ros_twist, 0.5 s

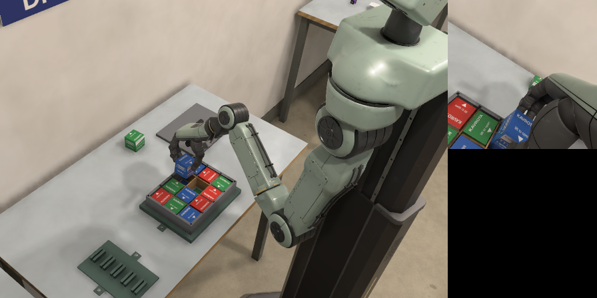R 117 -487 122, 12 3 -99, 28 -96 0, 45, tips 19 22 149, 31 87 150, 8 86 150, -13 52 68. Base. Camera 755 363 1189, -50 -53 -69, -78 62 9

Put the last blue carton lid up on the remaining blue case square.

twist: {linear: {x: -0.001, y: 0.002, z: -0.040}, angular: {x: -0.04, y: 0.00, z: 0.02}}
gripper: {position: 0.031}
thumb: {thumb_x: 0.000, thumb_y: 0.000, thumb_z: 0.000}
index: {index_x: 0.000, index_y: 0.000, index_z: 0.000}
middle: {middle_x: 0.000, middle_y: 0.000, middle_z: 0.000}
ring: {ring_x: 0.000, ring_y: 0.000, ring_z: 0.000}
cmd_vel: {linear: {x: 0.000, y: 0.000}, angular: {z: 0.000}}
